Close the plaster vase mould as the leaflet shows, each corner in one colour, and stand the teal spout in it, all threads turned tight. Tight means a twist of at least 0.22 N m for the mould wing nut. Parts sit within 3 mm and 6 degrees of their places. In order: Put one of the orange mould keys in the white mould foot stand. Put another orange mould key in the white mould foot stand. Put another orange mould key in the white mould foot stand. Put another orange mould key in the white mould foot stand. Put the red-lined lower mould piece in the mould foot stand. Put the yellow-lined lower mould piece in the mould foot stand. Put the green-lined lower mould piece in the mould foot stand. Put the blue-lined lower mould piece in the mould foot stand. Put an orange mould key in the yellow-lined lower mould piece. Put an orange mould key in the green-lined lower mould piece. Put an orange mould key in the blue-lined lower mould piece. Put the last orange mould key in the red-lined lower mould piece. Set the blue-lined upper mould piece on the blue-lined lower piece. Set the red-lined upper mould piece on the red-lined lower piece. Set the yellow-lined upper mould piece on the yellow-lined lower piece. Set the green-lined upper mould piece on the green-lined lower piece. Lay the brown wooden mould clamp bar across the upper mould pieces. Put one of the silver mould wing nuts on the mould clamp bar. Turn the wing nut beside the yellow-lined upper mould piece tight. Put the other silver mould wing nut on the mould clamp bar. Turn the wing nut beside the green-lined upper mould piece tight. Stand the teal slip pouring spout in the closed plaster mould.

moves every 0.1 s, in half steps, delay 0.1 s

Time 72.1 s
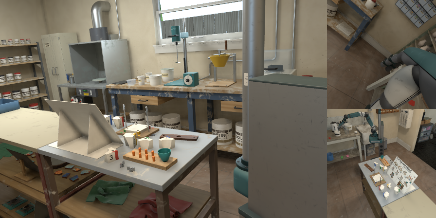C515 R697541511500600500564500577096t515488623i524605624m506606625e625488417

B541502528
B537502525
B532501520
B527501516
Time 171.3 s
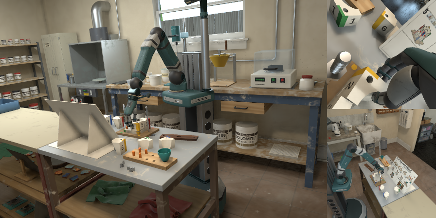C515 R445617602506598518446518418020t509529623i524563625m507564625e490494665

R503504499t503518495i499491497m499491497
Rt501506499i500497499m500497499
Rt500499500i500501500m500501500
Rt500497500i500503500m500503500
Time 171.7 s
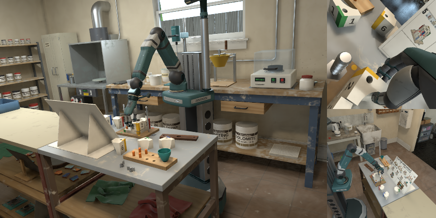C515 R445617602506598517445518418021t509528624i524563625m507564625e490494665

Rt500496500i500505500m500505500
Rt503495500i500507500m500506500
Rt505496500i500505500
Rt505498500
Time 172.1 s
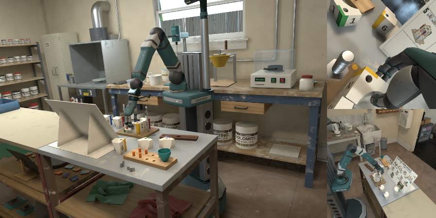C515 R445617602507598517445518418030t509524624i524569625m507569625e490494665

R500496500
R500478500m499500500
R500460500
R499460497499504497500
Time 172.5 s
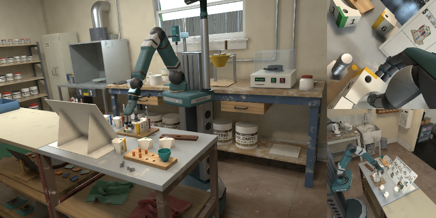C515 R445615602507598517445518418035t514522624i524571625m507571625e491493666

R500470491499512493500t501500500
R504480477497528485500t501505500i499498500m500498500
R508484465495544477500t501499500i500501500m500501500
R509492459495554472500
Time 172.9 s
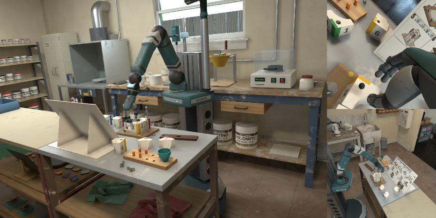C515 R446608600514598515438520424033t515523624i524571625m506571625e493491668

R511498456496560470500i500502500m500502500
R512502454496562470500i500502500m500502500
R513502455497562473500t500498500i500502500m500502500
R513502455498562474500
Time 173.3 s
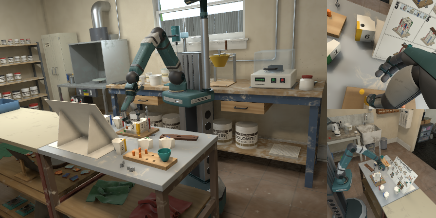C515 R449607590539592499417534456037t515521624i524573625m506573625e491494663

R513504455500564475500t500498500i500502500m500502500
R514506453502566476500
R516504454503566479500t500498500i500502500m500502500
R516504454503564481500
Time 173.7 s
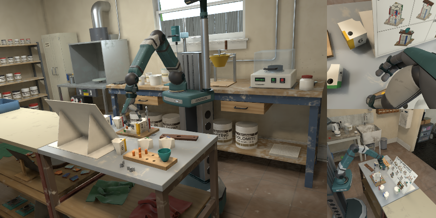C515 R453608579550584478414551498041t515519624i524575625m506575625e490499656

R517504452505566482500t500498500i500502500m500502500
R518506451507566483500
R521508450509566484500t500498500i500502500m500502500
R521510450511566488500
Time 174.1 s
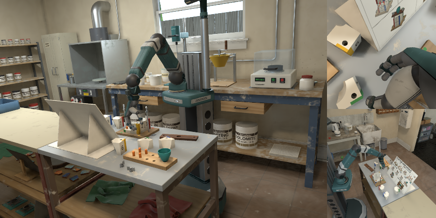C515 R456608568545578457432561540045t515517624i524577625m506577625e490504649

R520512452510564490500
R516518463508550493500
R511522476506532497500
R507516488503516499500
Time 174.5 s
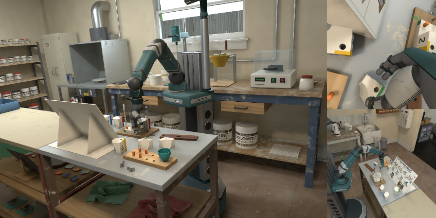C515 R460611557528579446462561569047t515516624i524578625m506578625e491512640

R502506496500506500500
hold
hold
hold
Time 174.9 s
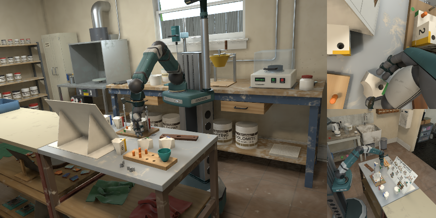C515 R460614556525580445467560573047t515516624i524578625m506578625e491515638

hold
R498516499
R498532499
R498540499
R497540501
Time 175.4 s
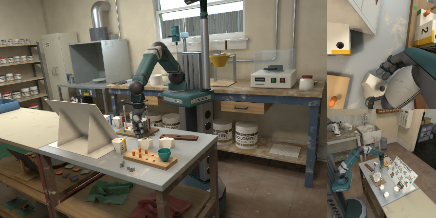C515 R460616556525580445467560573047t515516624i524578625m506578625e491516637

R497538501
R499534502
R500520500
hold
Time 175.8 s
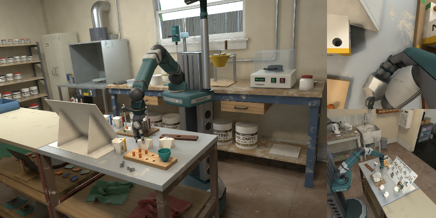C515 R460625556525580445467560573047t515516624i524578625m506578625e489520634

hold
Rt500505500i500495500m500495500
hold
Rm500495500
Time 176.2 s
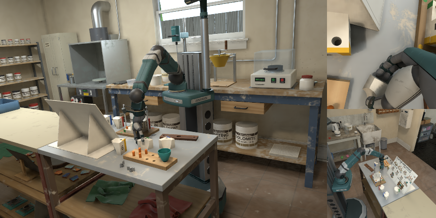C515 R460626555525580445467560573043t515518624i524576625m506576625e489520634

Rt500503500i500496500m500499500
Ri500496500m500501500
Rt500503500i500496500
Ri500496500
Rt500503500i500496500
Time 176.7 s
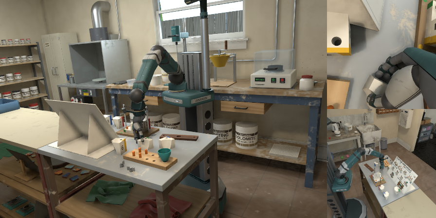C515 R460626555525580445467560573036t515522624i524571625m506575625e489520634

Ri500496500
Rt500501500i499500500m500499500
Rt500502500i499500500m500498500
Rt500503500i499499500m500497500
hold
Ri500497499
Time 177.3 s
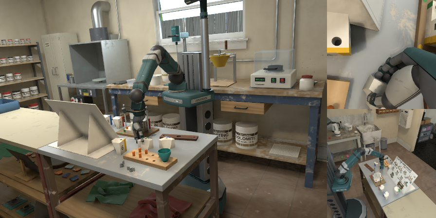C515 R460626555525580445467560573032t515523624i523568625m506574625e489520634

Rt500504499m500497499
R499500502500498500500
R499500502500484500500i500498500
R496500503500470500500t500505499
R495500504500456500500m500499500
R496502503500444500500
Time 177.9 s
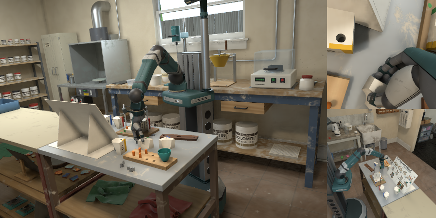C515 R460626556531580448459560569031t515524624i524567625m506571625e489521634

R497502501500440500500
R500500500500440500500m500499500
R501500498500438500500
R501500498500438500500
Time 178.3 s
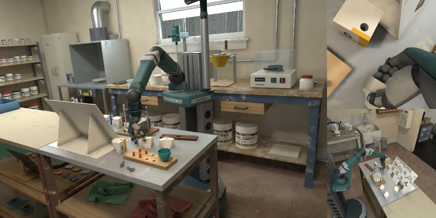C515 R460626557550580467434560545030t516524624i524567625m506571625e487522634

R504502497500440500500
R506502497497440501500
R507500495497440501500
R510500494500440500500
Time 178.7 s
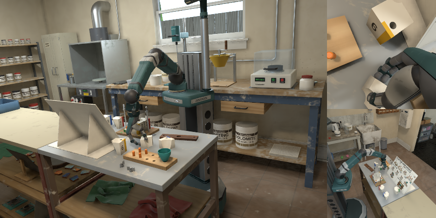C515 R461626557559580489422560515030t516524624i524567625m506571625e486525633

R512502495500440500500
R512500495500440500500
R514500496500438500500
R515502497500438500500
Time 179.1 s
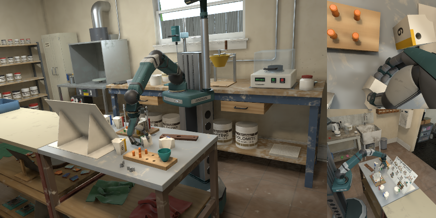C515 R463626557558580516423560478030t516524624i524567625m506571625e487528631

R515500497500440500500
R515500497500440500500
R516502500500442500500
R516500500500444500500
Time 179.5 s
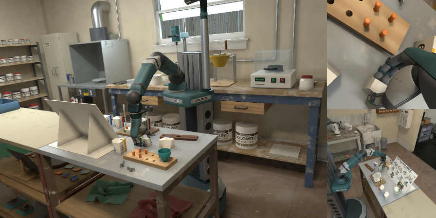C515 R466626558542580543444560443030t515524624i524567625m506571625e488530629

R513500500500456500500
R509502500500472500500
R504500502500486500500
hold
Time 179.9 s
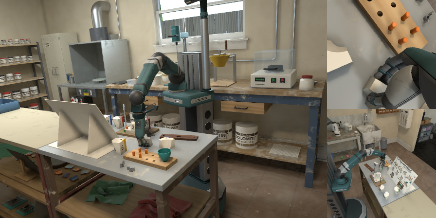C515 R468626558525580554466560427030t515524624i524567625m506571625e490530628

hold
Rt499504500
Rt500501500i500499500
Rt500499500i500501500m500501500
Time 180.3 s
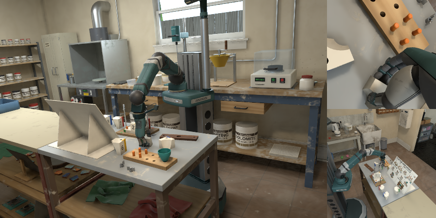C515 R468626558524580554467560427030t515524624i524567625m506571625e490530628

Rt500497500i500504500m500504500
Rt500495500i500506500m500506500
Rt500492500i500511500m500506500
Rt500495500i500508500
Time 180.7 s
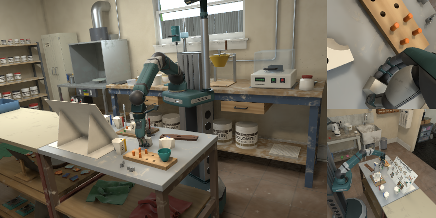C515 R468626558524580555467560427037t515521624i524571625m506575625e490530628

hold
hold
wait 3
R500496500
R500482500
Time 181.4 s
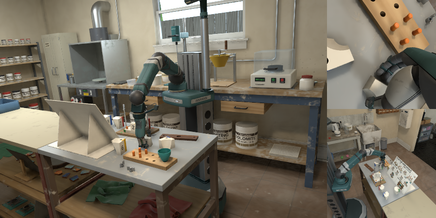C515 R468626558524580555467560427048t515516624i524578625m506578625e490530628

R498468499
R495464497491496504500
R492468498483494507500t500498500i500501500m500501500
R492476502482494508500
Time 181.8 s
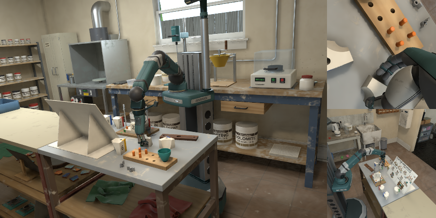C515 R468621558523582553468557425048t515516624i524579625m506578625e491527630

R492482502483494507500t500496500i500504500m500504500
R494488506485496507500i500503500
R495492509487496507500t500495500i500505500m500505500
R496494511488496505500i500503500
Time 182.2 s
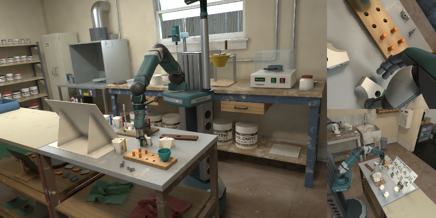C515 R466617558517588543468547418053t515513624i524581625m506581625e492518635

R498496512488498505500t500495500i500505500m500504500
R498496512487498507500i500503500
R498496512487496507500t500496500i500504500m500504500
R499496511489496508500
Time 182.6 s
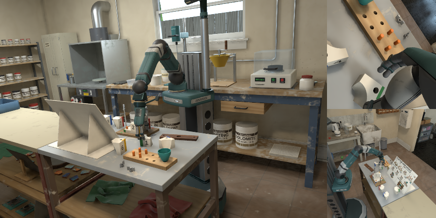C515 R465616560511593534468536412064t515507624i524587626m506586625e493512640

R497496510487496507500t501497500i500503500m500503500
R497494514484496509500m500502500
R495494518483494511500t500498500
R495502518483494511500t500499500
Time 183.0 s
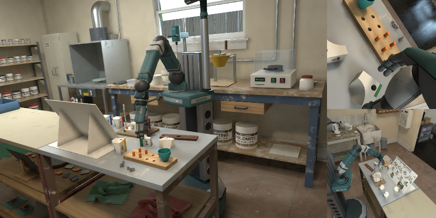C515 R464615562506596526469526409070t515504624i524590626m507589625e494506644

R497510514485496510500
R497510510491498504500
hold
R500500500500500500500
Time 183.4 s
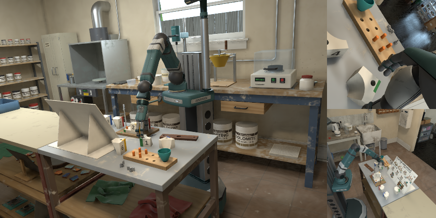C515 R463616565497599514471512405072t515503624i524590626m507590625e495503648

hold
hold
R499504502501496503500
R502512501501494503500
R502524501
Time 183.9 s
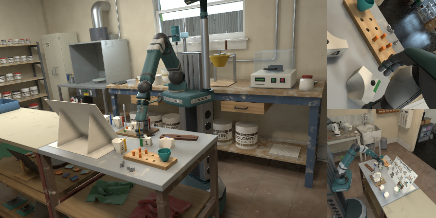C515 R463617565496599514472512405072t515503624i524590626m507590625e495503648

R500532500
R500534500
R500530500
R500520500
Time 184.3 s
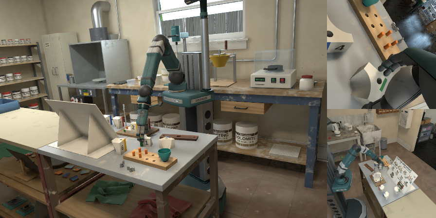C515 R463623565496599514473512404072t515503624i524590626m507590625e494506645

hold
hold
Rt500505500i500496500m500495500
hold
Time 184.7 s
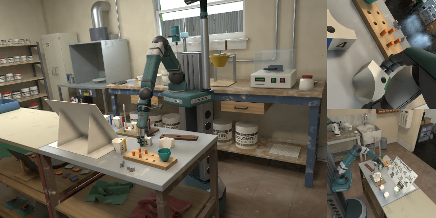C515 R463625565496599514473512404072t515503624i524590626m507590625e494507644

Rt500505500i500496500m500495500
Rt500505500i500496500m500495500
Ri500496500m500495500
Rt500504500i500495500m500495500
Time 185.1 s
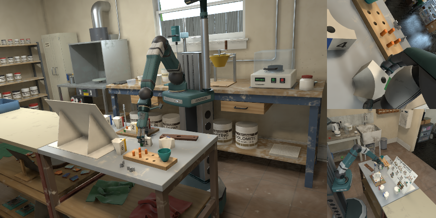C515 R463625565496599514473512404059t515510624i524584626m507583625e494507644

Rt500499500i500495500m500495500
Ri500495500m500501500
Rt500506500i500498500m500499500
Rt501518499i499495500m500494499
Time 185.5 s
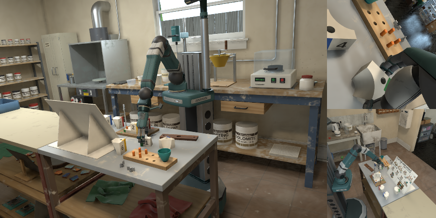C515 R463625565496599514473512404057t515509624i524580626m507581625e494507644

Rt501527496i499490499m500488498
Rt502527495i499488498m499488497
Rt502527495i499486498m499486497
Rm499485497
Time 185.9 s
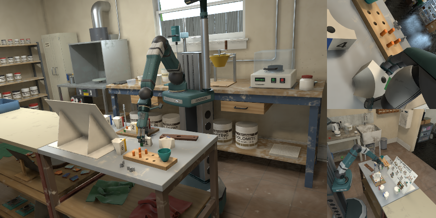C515 R463625565496599514473512404052t515513624i524580626m506580625e494507644

hold
R499500502i499486498
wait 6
R498484504
R493466508
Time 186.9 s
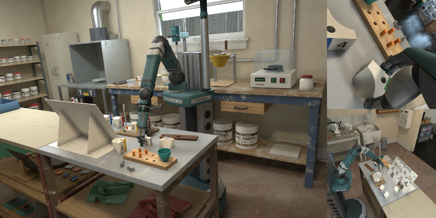C515 R463625565496599514473512404052t516513625i524580626m506580625e494507644

R482450524500504500500
R471440541502506501500
R463436555502508501500t501527495
R457434563502512501500
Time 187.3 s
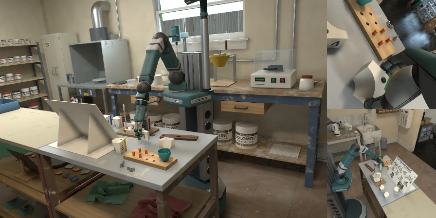C515 R460616570495599514471512405052t516513625i524580626m506580625e494501651

R454438568503512499500
R451448573503514499500
R450466582502514501500
R451484589502516501500
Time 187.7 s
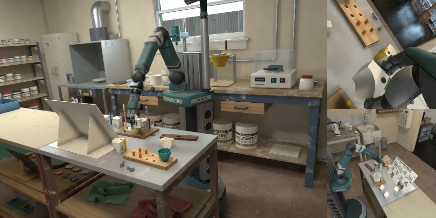C515 R450603584497599516462513408052t516513625i524580626m506580625e495493664

R449496593502516501500
R449502593502516501500
R457504583501516503500
R464504569501512503500
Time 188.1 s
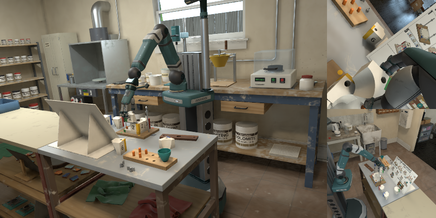C515 R440601604497599517451513414052t516513625i524580626m506580625e496488674

R473508545502508501500
R485514524
R492510511
R497502505500502500500
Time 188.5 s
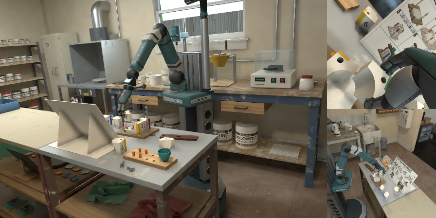C515 R435602613498599517445513417052t515513625i524580626m506580625e495488677

hold
hold
R498504499
R500508500499500502500t500527494m500486496
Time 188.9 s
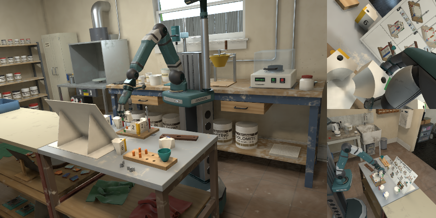C515 R435603614498598517444513418052t515513625i524580626m506580625e494488677

R500516500
R502524501
R500530500
R500528500
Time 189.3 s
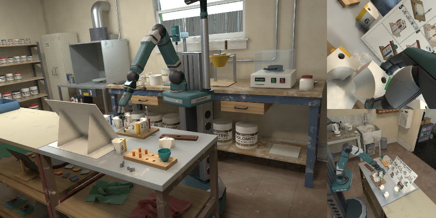C515 R435607614497599517444512418052t514513624i524580626m506580625e493489675

R503522499
R505514496
R504512497
R503514499500500500500
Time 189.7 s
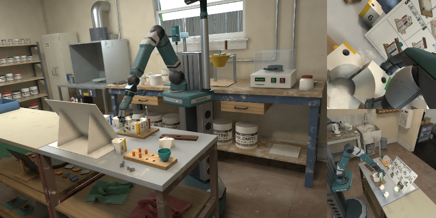C515 R435612614497599517445512418052t514513624i524580626m506580625e490490673

R502514501
R500514500
R499514502
R501514503t502527495
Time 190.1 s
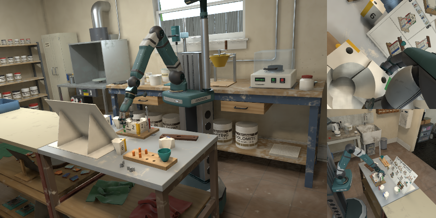C515 R435615614497599517445512418052t514513624i524580626m506580625e489492671

hold
hold
hold
hold
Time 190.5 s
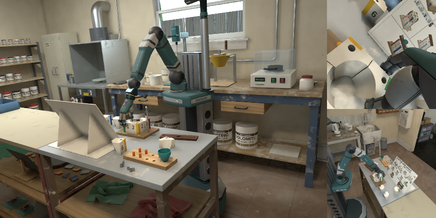C515 R435617614497599516444512418052t514513624i524580625m506580625e488492670

R500502500t501515498i499492499m500492498
Rt500501500i500499500m500499500
Rt500498500i500502500m500502500
Rt500497500i500504500m500504500
Rt500494500i500508500m500508500
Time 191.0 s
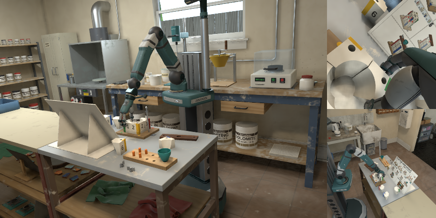C515 R435617614497599516444512418056t514510624i524581625m506581625e488492670

Rt501495500
Rt501498500i500503500m500503500
hold
hold
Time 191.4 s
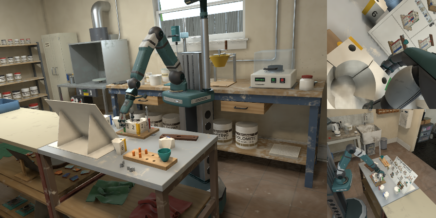C515 R435617614497599517445512418067t515505624i524588625m507588625e488492670

R500498500t500501500
hold
hold
R500490500
R500470500
